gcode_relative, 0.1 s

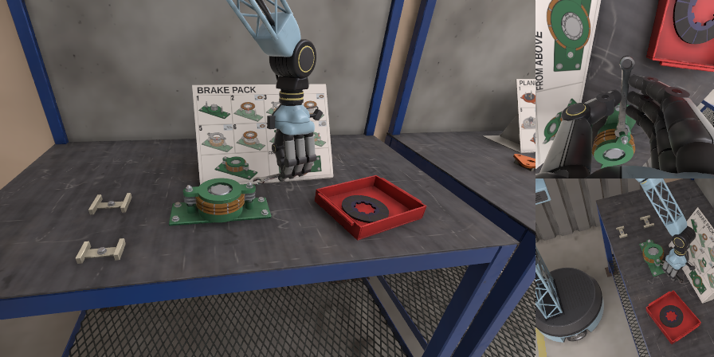R 658 -525 90, -8 -2 -100, -96 -27 8, 7, tips 0 -17 176, 30 14 178, 0 13 178, -30 13 178. Base. Camera -1 -283 447, 84 -24 -49, -25 -97 4

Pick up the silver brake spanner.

G91 G1 X-2.9 Y9.1 Z5.4 A-0.2 B-0.2 C-2.0 S0.0
